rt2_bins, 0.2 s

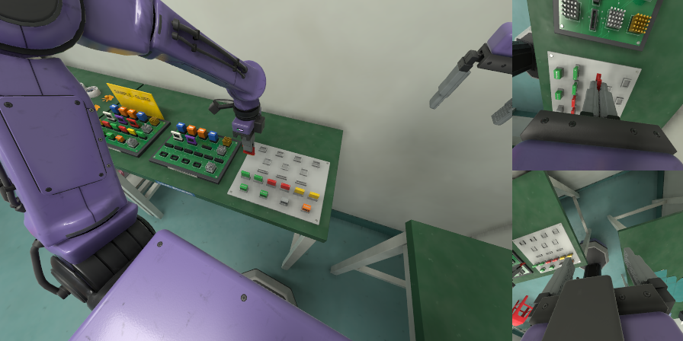R 571 -187 320, 0 0 -100, 0 -100 0, 94. L 463 240 105, 0 -1 -100, 99 12 0, 6. Camera 115 33 542, 51 27 -82, 46 -89 0

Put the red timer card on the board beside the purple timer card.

0 128 128 128 128 128 128 0 126 167 128 128 128 128 255
